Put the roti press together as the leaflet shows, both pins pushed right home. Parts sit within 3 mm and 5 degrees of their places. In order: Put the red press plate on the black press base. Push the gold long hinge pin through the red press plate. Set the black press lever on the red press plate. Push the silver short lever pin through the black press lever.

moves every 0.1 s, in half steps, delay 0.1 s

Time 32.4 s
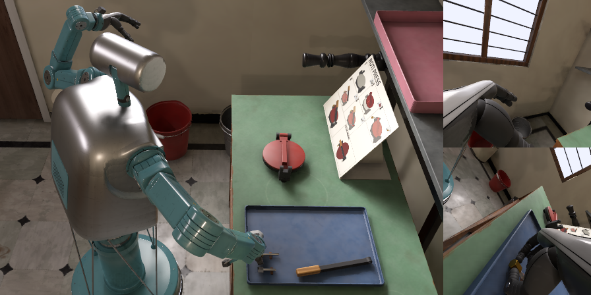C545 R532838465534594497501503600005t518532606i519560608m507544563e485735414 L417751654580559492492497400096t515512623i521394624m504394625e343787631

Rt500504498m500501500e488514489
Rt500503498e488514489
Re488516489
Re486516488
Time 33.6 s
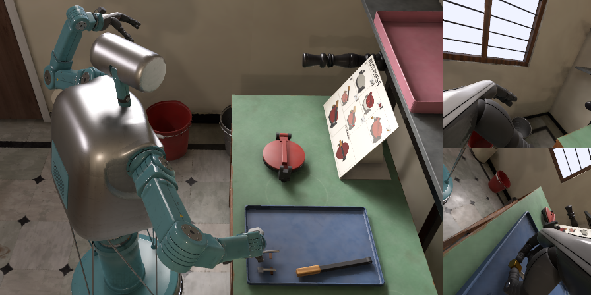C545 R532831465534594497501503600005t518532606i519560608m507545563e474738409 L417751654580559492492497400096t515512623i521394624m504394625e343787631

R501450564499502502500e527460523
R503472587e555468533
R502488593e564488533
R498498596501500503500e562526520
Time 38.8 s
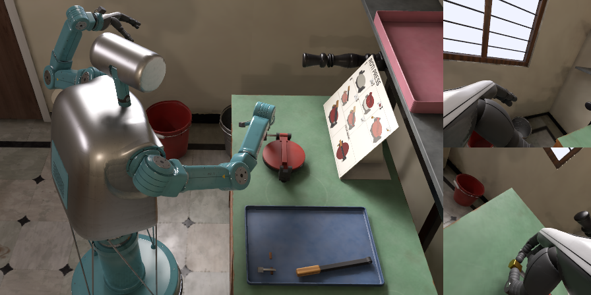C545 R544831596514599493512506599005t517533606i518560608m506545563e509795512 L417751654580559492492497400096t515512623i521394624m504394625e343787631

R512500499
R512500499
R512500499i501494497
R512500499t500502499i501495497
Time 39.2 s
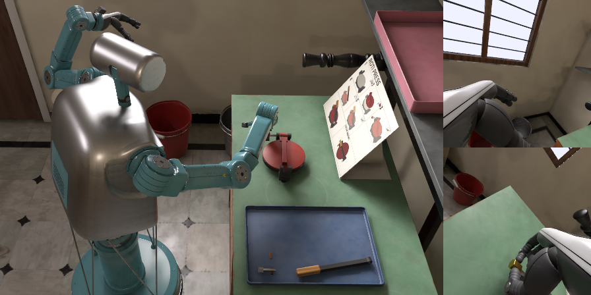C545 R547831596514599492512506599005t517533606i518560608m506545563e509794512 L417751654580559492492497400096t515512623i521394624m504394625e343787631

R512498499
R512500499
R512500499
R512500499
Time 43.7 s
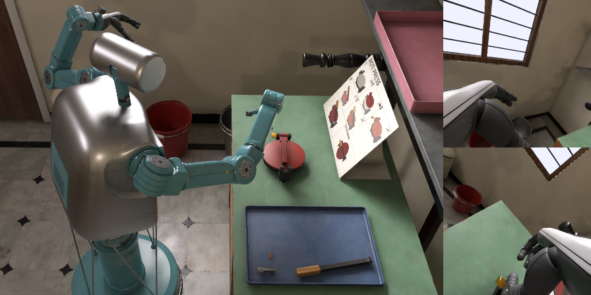C545 R546815596512599505500495600015t517526606i517568608m506543574e513790509 L417751654580559492492497400096t515512623i521394624m504394625e343787631

R497498496528480503500e507520465
R498494495532480503500
R501488489536480500500e503526454
R505480485542482497500e504526448
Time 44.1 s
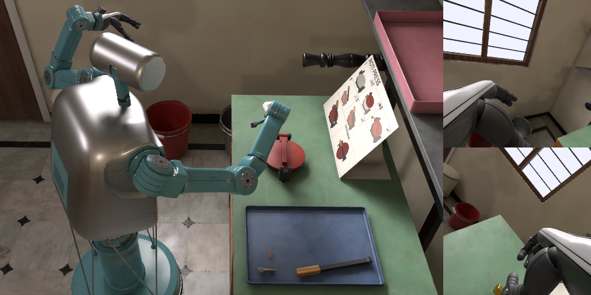C545 R546813596508596526487475596015t517526606i517568608m506543574e514795501 L417751654580559492492497400096t515512623i521394624m504394625e343787631

R511474479546486494500e500528444
R517466471548490493500e496530442
R524460461550496490500e494528436
R533454452552504486500e493528431
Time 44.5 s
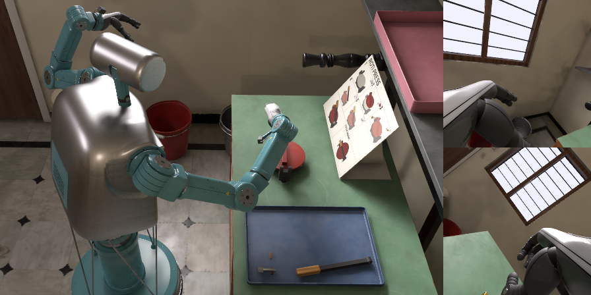C545 R549806592509581557477446581015t517526606i517568608m506543574e513801488 L417751654580559492492497400096t515512623i521394624m504394625e343787631

R542450440552512486500e487524428
R551448427550520485500e485522425
R559446416547528483500e483518424
R564452405539534484500e480514420
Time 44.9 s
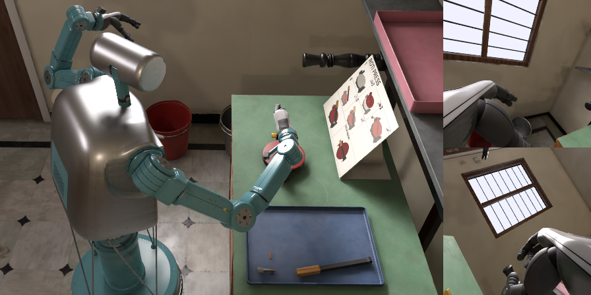C545 R561793577528550582477420556015t517526606i517568608m506543574e511805472 L417751654580559492492497400096t515512623i521394624m504394625e343787631

R568456393532540485500e477508421
R568464384527546487500e474504419
R568474380518548491500e474498419
R565488378507550495500e473490421
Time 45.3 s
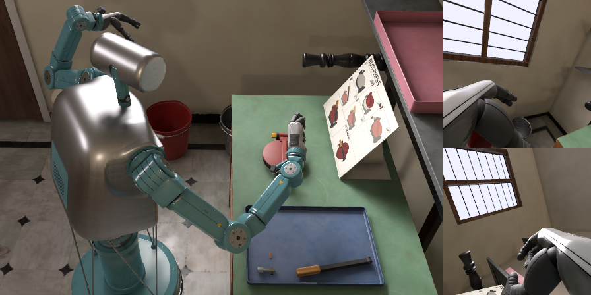C545 R576784552558530576486412546015t517526606i517568608m506543574e506806454 L417751654580559492492497400096t515512623i521394624m504394625e343787631

R557500379498550499500e471484425
R547512382489548503500e472478427
R536524390480542508500
R524536400471538512500e475466435
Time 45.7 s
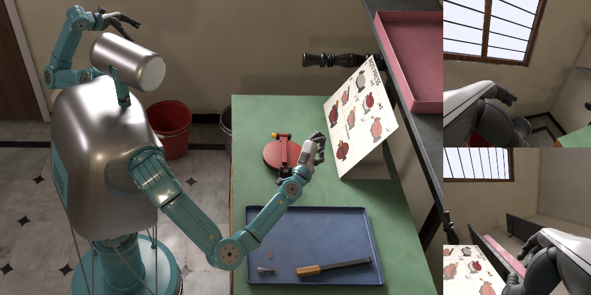C545 R588786526579536549505416554015t517526606i517568608m506543574e500801438 L417751654580559492492497400096t515512623i521394624m504394625e343787631

R513544408464532518500e476462441
R503552414460524522500e480460447
R496558419456518525500e482458452
R490558423457514527500e484458461
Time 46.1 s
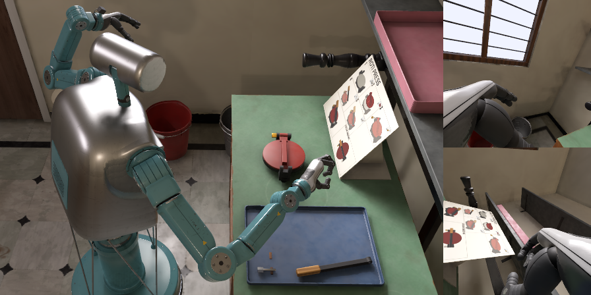C545 R589796508580555523526433570015t517526606i517568608m506543574e495792427 L417751654580559492492497400096t515512623i521394624m504394625e343787631

R483556424458508530500e486460466
R478552428461502532500e489460469
R478546433466500532500e492464476
R476536436470498532500e494468481
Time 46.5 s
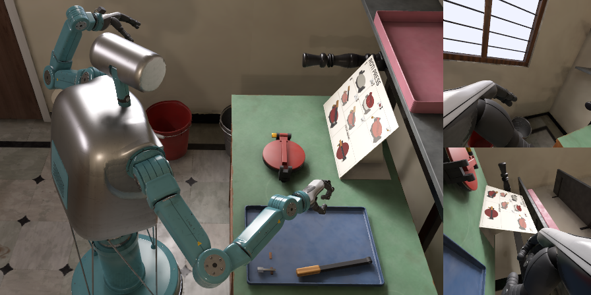C545 R585809491566575500540464584015t517526606i517568608m506543574e492784420 L417751654580559492492497400096t515512623i521394624m504394625e343787631

R475528443477494531500e495468484
R474520449483492529500e496470487
R475514456486492527500e497476489
R475506465488490523500e497480492
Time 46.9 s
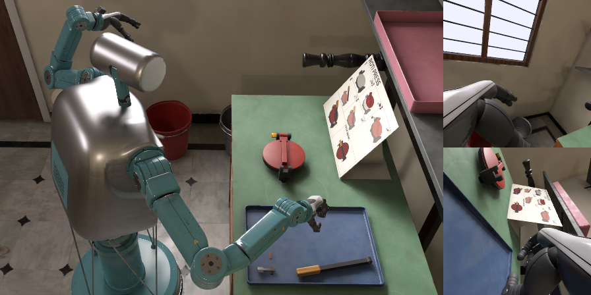C545 R579815479549587490541487590015t517526606i517568608m506543574e491778417 L417751654580559492492497400096t515512623i521394624m504394625e343787631

R474502471492488521500
R476496477495488518500
R480496481498488517500
R484494487500490513500e502482496
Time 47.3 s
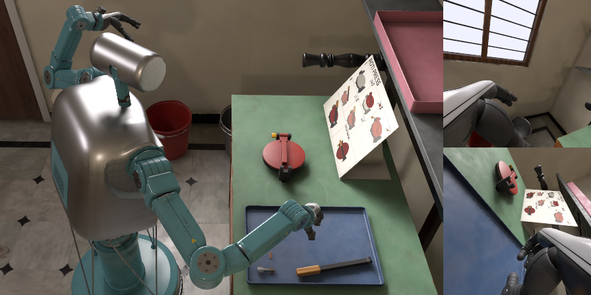C545 R573815473537592489534498594015t517526606i517568608m506543574e490775416 L417751654580559492492497400096t515512623i521394624m504394625e343787631

R487492491499492511500e502482496
R488492494500492509500e503488499
R490496497501494507500e501492498
R495498497501496503500e499494497
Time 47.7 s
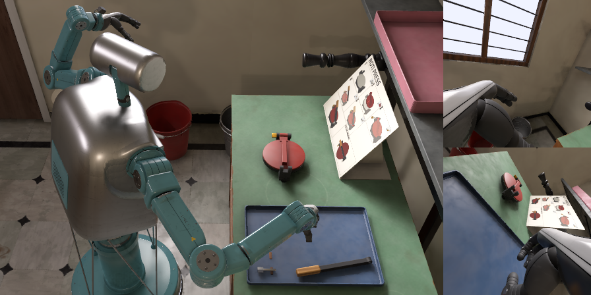C545 R570814471530595491528500596015t517526606i517568608m506543574e491773415 L417751654580559492492497400096t515512623i521394624m504394625e343787631

hold
R498498499
hold
R500500500
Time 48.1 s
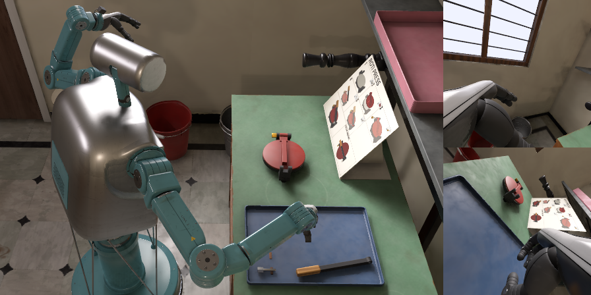C545 R569814471530595492527500596015t517526606i517568608m506543574e490773415 L417751654580559492492497400096t515512623i521394624m504394625e343787631

hold
Rt500499502i500502503m500500501
Rt501493510i499510512m499502514
Rt502480517i501524517m498512534
Rt499469515i502532512m498542547
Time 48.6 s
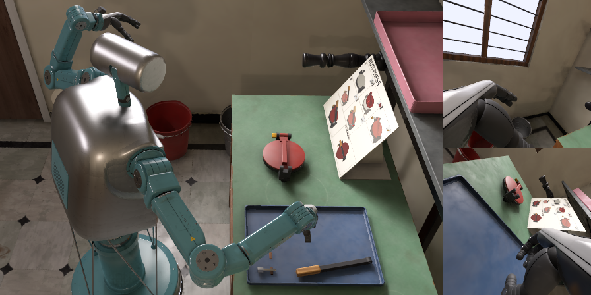C545 R569814471530595492527500596029t518518616i516579620m506544589e490773415 L417751654580559492492497400096t515512623i521394624m504394625e343787631

Rt500470507i504526504m499555536
Rt498480501i504513500m500549518
Rt498492499i503505500m500528503
Rt498497500m500513500
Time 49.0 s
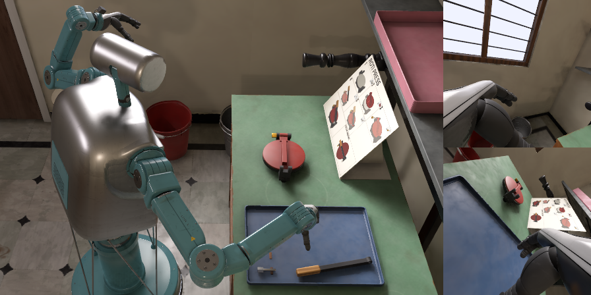C545 R569814471530595492527500596096t517488623i521606624m504601626e490772415 L417751654580559492492497400096t515512623i521394624m504394625e343787631

hold
Ri500499500m500501499
R509508491500492500500t500506502i500494501m500493500
R522520475499482502500t500511502i500489501m500488500
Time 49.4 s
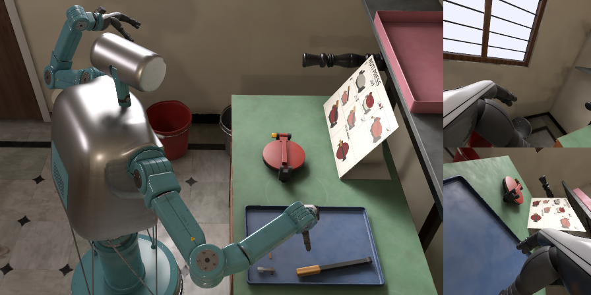C545 R571815470530595493523500597095t516491624i521598627m504602625e491772415 L417751654580559492492497400096t515512623i521394624m504394625e343787631

R533526463500474500500t499514501i500492499m500488500
R536528456500472500500m500488500e529528526
R536530456500470500500t499508499i500495499m500488500
R540534457500466500500t500510500i500490500m500488500
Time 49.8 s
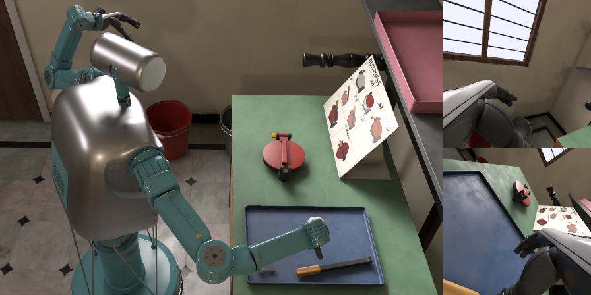C545 R577820461531595499505500600072t515503624i521591625m504589625e497776420 L417751654580559492492497400096t515512623i521394624m504394625e343787631

R541536456498466499500t500513500i500488500m500488500
R534530464498470499500t500512500i500489500m500488500
R525522472498476499500t500510500i500488500m500489500
R514512485t500509500i500495500m500495500
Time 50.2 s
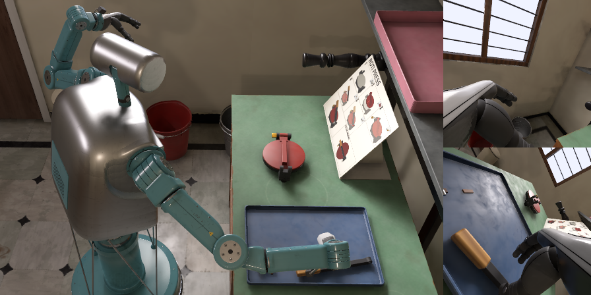C545 R585826454531595506482499598044t515517624i521577626m504574626e508781434 L417751654580559492492497400096t515512623i521394624m504394625e343787631

Rt500502500i500494500m500497500
R498502499497500501500t500503500
R498500499m500498500
Rt501508499i500494499m500496499
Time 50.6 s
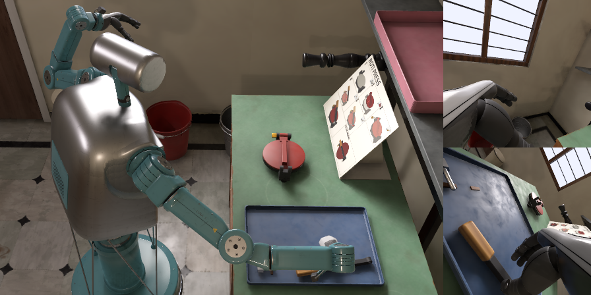C545 R585827453530595506480500598035t515521625i521571626m504571625e510781435 L417751654580559492492497400096t515512623i521394624m504394625e343787631

R500504500t500502500i500498500m500499500
R501518498i500501500m500501500
R501532498
R500534500i500502500
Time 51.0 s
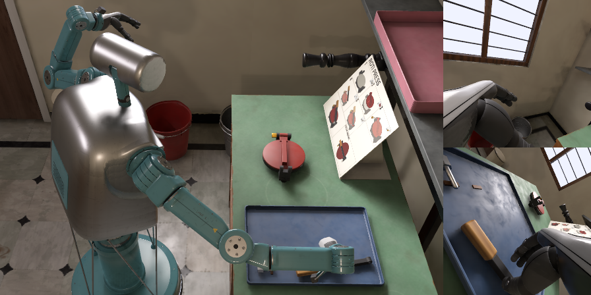C545 R585830453530595506481500598032t515524624i521570625m504570625e510782436 L417751654580559492492497400096t515512623i521394624m504394625e343787631

R500526500
R500514500
hold
hold
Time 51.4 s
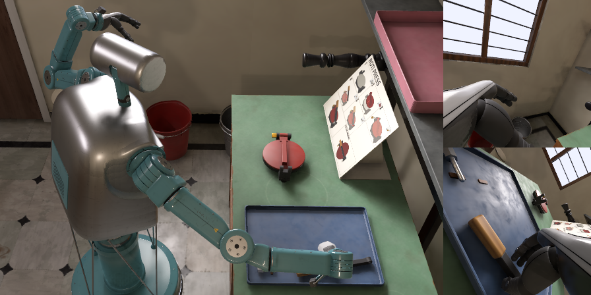C545 R585834453530595506481500598033t515523625i521570625m504571625e510783437 L417751654580559492492497400096t515512623i521394624m504394625e343787631

Rt500501500m500499500
Rt500506500i500495500m500495500
hold
Rt500505500i500495500m500495500
Rt500505500i500495500m500495500
Rt500504500i500495500m500495500
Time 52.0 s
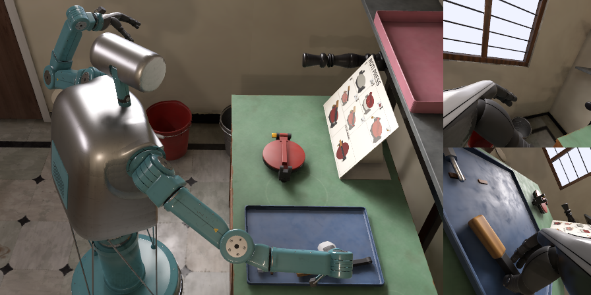C545 R585834453530595506481500598021t515529625i521565625m504565625e510783437 L417751654580559492492497400096t515512623i521394624m504394625e343787631

Rt500504500i500495500m500495500
Rt500505500i500495500m500495500
Rt500500499i500495500m500495500
Rt500502499i500499499m500499499
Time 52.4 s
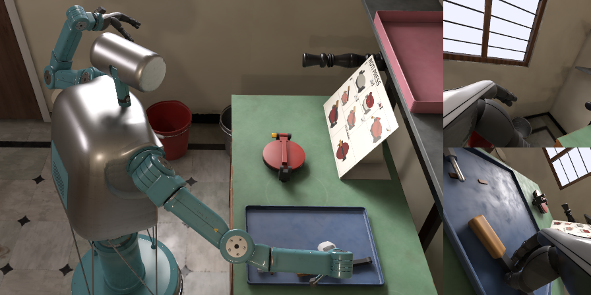C545 R585834453530595506481500598014t515532625i521560626m504560626e510783437 L417751654580559492492497400096t515512623i521394624m504394625e343787631

Rt501509497i500496498m500498498
Rt501516495i500493497m500497498
Rt502519494i499490497m500495498
R500488500m500494498
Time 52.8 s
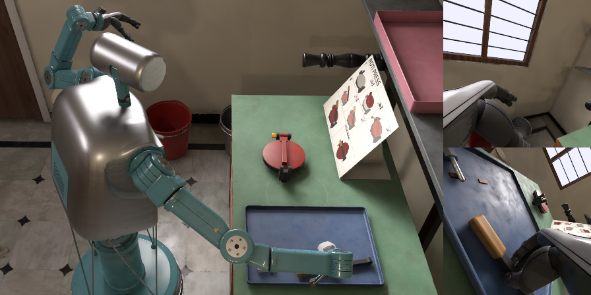C545 R585834453530595506481500598012t515533624i521560625m504560625e510783437 L417751654580559492492497400096t515512623i521394624m504394625e343787631

R500472500
R499448502t501516495i500489496
R498426504500502500500
R496420521501510498500
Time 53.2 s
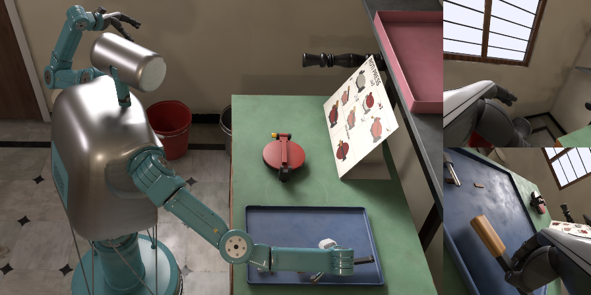C545 R585827453530595505481501598011t516534624i521560625m504560625e509780434 L417751654580559492492497400096t515512623i521394624m504394625e343787631

R491428549504520497500
R483452572504530497500e465492455
R481476585504536497500e463492459
R480490591506538496500
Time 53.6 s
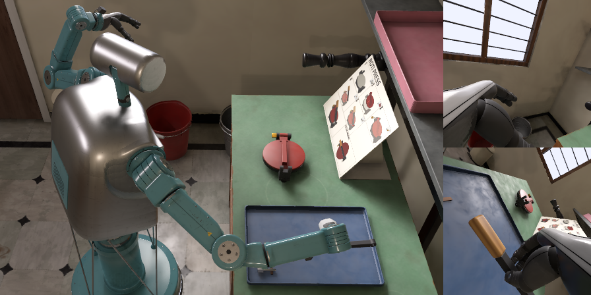C545 R582814467533594500502500600011t515534624i521560625m504560625e502778426 L417751654580559492492497400096t515512623i521394624m504394625e343787631

R480494593507538495500
R480494593507536495500
R480496593506536496500
R482496592506538496500
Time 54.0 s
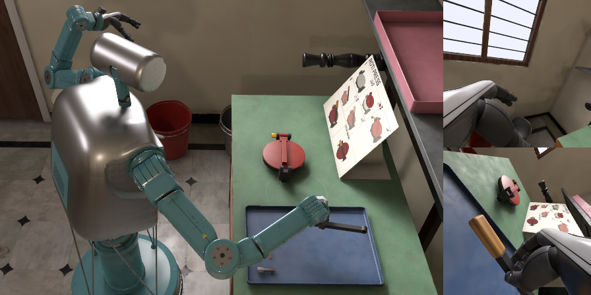C545 R579813484535594494525496597011t515534624i521560625m504560625e500779424 L417751654580559492492497400096t515512623i521394624m504394625e343787631

R482496592507538495500
R480494591507538495500
R480494591506538496500
R482494592506538496500
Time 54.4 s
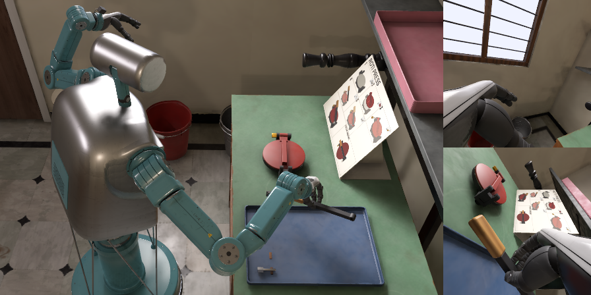C545 R575812503535593488551491586011t515534624i521560625m504560625e506788434 L417751654580559492492497400096t515512623i521394624m504394625e343787631

R482494592505538496500
R482494592505538496500
R482494592505538496500
R483494590505538496500
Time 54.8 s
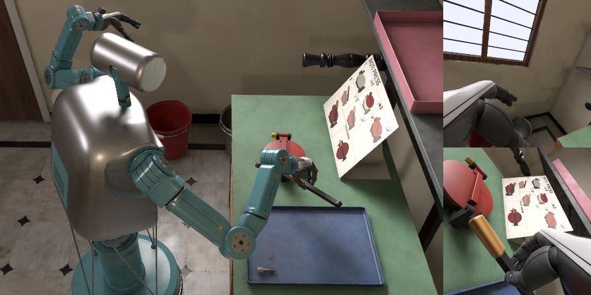C545 R571811523533592482573487567011t515534624i521560625m504560625e513798456 L417751654580559492493497400096t515512623i521394624m504394625e343787631

R481494589505538496500
R480494591505538496500
R480494591503538495500
R480494591503538495500
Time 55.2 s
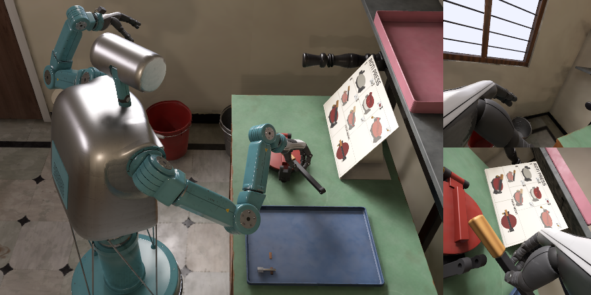C545 R567810542530592476588483543011t515534624i521560625m504560625e515800482 L417751654580559492493497400096t515512623i521394624m504394625e343787631

R482494592505536496500
R483494590505536496500
R481494589505538496500
R483498586505536496500
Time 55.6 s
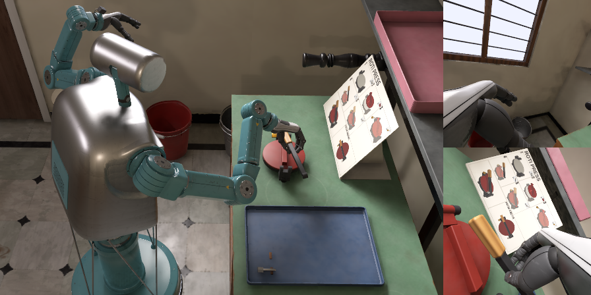C545 R563809561525592470596479516011t515534624i521560625m504560625e511795509 L417751654580559492493497400096t515512623i521394624m504394625e343787631

R483502581505532496500e471444597
R488512559502524496500e480448566
R494524533502512496500e488470532
R498526513503504499500e495492509
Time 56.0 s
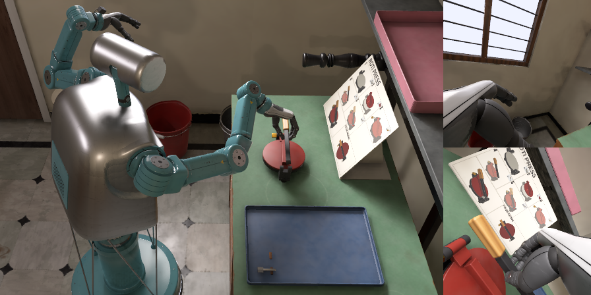C545 R559812577521592467597476495011t515534624i521560625m504560625e506786524 L417751654580559492493497400096t515512623i521394624m504394625e343787631

hold
hold
R500500500
R500504500503498499500
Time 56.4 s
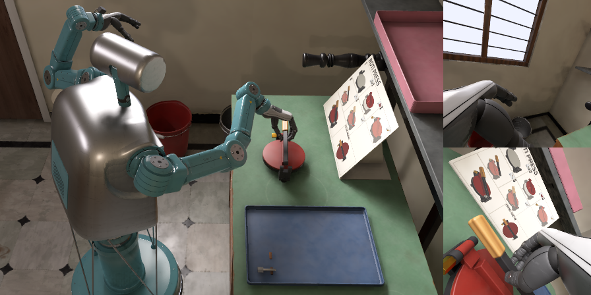C545 R559814577521592468597476494011t515534624i521560625m504560625e506785524 L417751654580559492492497400096t515512623i521394624m504394625e343787631

R500508500504496497500e507508486
R500510500504496497500e509504487
R500510500e506500492
R496506500e505496496
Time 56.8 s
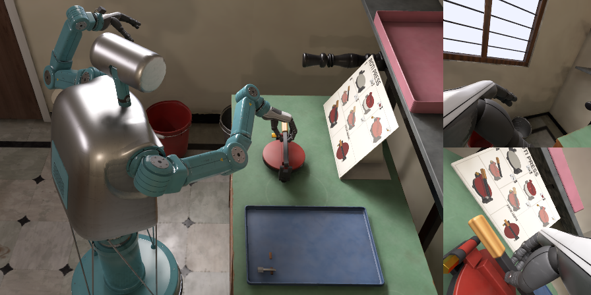C545 R560816577523593470597475496011t515534624i521560625m504560625e507787522 L417751654580559492492497400096t515512623i521394624m504394625e343787631

R493502501e505496498
R491500500e505496498
R493500501499500502500e505494498
R497502501501500512500e506484501
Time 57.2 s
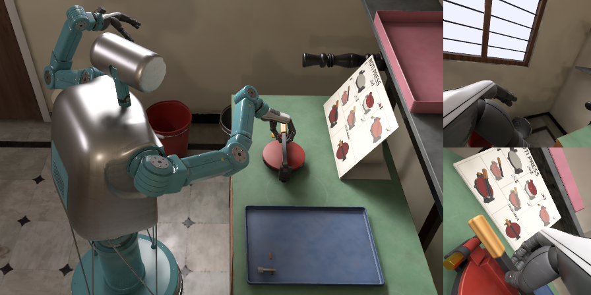C545 R558817577523593470597475495011t515534624i521560625m504560625e508786521 L417751654580559492492497400096t515512623i521394624m504394625e343787631

R504506500503500521500e510474503
R510506498502500526500t501516495m500493497
R510508498501500525500e508472506
R509510500502500519500e506474505
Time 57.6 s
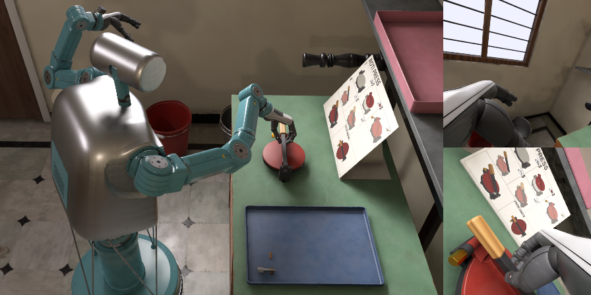C545 R559819577506595471600492495011t515534624i521559625m504560625e510780522 L417751654580559492492497400096t515512623i521394624m504394625e343787631

R507510499502500514500e504480505
R504510500e501488503
R502508501501500503500e501494503
Re502498501
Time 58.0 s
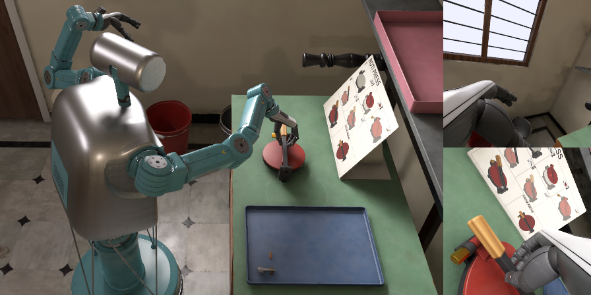C545 R560821577500596471600499495011t515534624i521559625m504560625e510777523 L417751654580559492492497400096t515512623i521394624m504394625e343787631

hold
R500502500
hold
Rt501512496i499492497m501495498
Rt500504499i500497499m500498499
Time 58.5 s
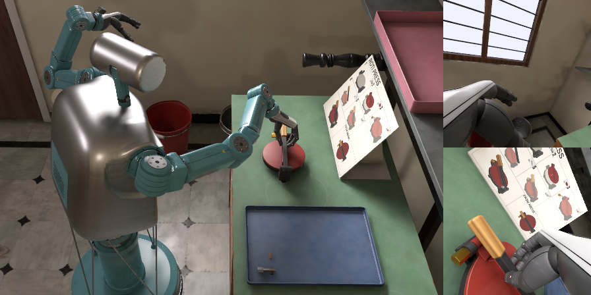C545 R560821577500596472600499495014t515532625i521561625m504561625e510777523 L417751654580559492492497400096t515512623i521394624m504394625e343787631

Rt500499500i500501500m500501500
Rt500499500i500501500
Rt500498500i500502500m500502500
R500502500t500498500i500502500m500503500
Rt500494500i500506500m500506500
Rt500491500i500510500m500510500
Ri500508500m500508500
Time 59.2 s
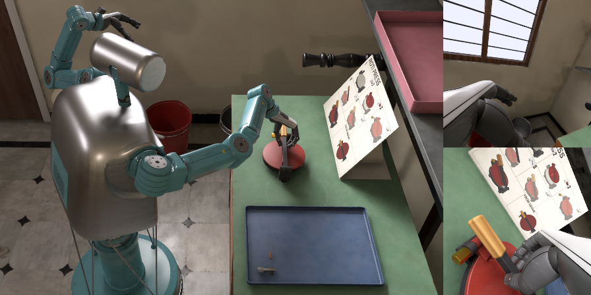C545 R560821577499596472600499495022t515528625i521565625m504565625e510778523 L417751654580559492492497400096t515512623i521394624m504394625e343787631

hold
hold
hold
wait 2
R500496500
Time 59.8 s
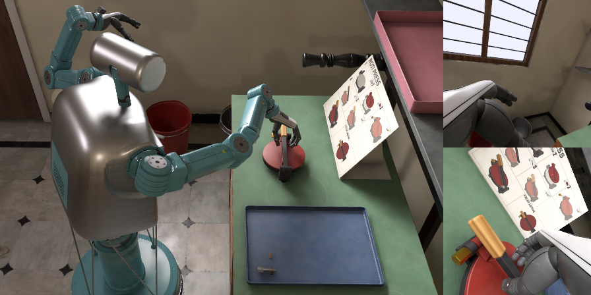C545 R560821577500596472600499495035t515522625i521571625m504572625e510778523 L417751654580559492492497400096t515512623i521394624m504394625e343787631

R500484500e508480497
R500470500e513468496
R500456500e513462497
R500452500e510464498
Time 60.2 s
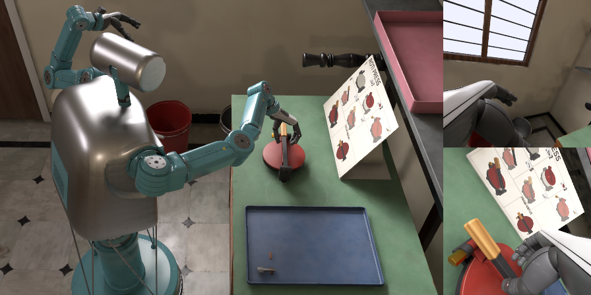C545 R560816577500596472600499495035t515522625i521571625m504572625e512772522 L417751654580559492492497400096t515512623i521394624m504394625e343787631

R500466500e505476498
hold
hold
R500500500
hold
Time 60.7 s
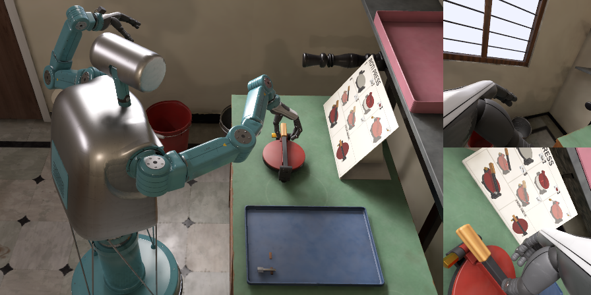C545 R560811577500596472600499495035t515522625i521571625m504572625e513769522 L417751654580559492492497400096t515512623i521394624m504394625e343787631

Rt500496500i499505501m500496498
Rt500486502i498517502m501483487
Rt501475501i496524501m501474469
Rt501472498i495528497m502476459
Rt501478496i496519496m501489467
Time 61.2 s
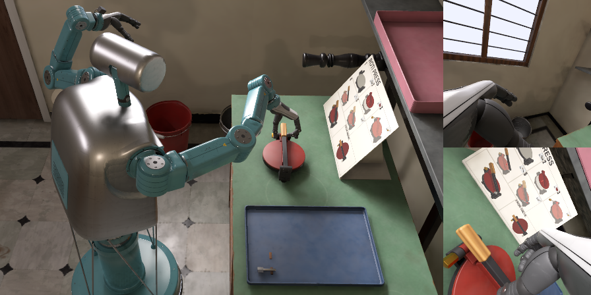C545 R560811577500596472600499495056t515500626i518595627m505546596e513769522 L417751654580559492492497400096t515512623i521394624m504394625e343787631

Rt500488497m501497479
hold
Rm500500495
hold
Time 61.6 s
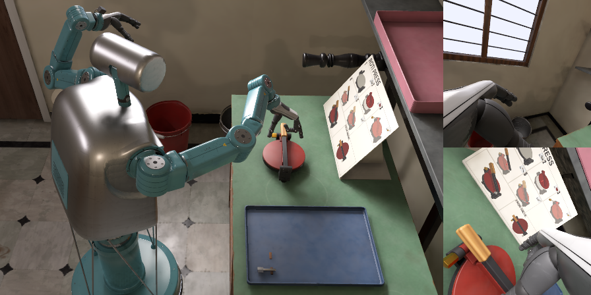C545 R560811577500596472600499495072t515488623i515605624m506544575e513769522 L417751654580559492492497400096t515512623i521394624m504394625e343787631

hold
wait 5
R494502468500488500500t500510502i500489502
R486504435497476501500t500515501i500484500
R482504408497468501500t500515499i500483496
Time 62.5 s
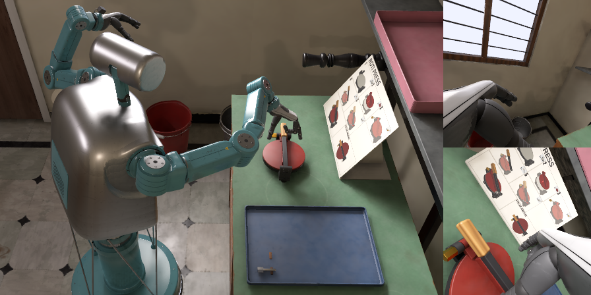C545 R558812570502596471600499504059t515496624i515596625m506544575e518772512 L417751654580559492492497400096t515512623i521394624m504394625e343787631

R477504401496464503500t500512494i500487489
R475506395496464503500t500511488i501488484e531514365
R475506395496464503500t501511484i501490487e519504366
R475506395494462504500t501510487i501490493
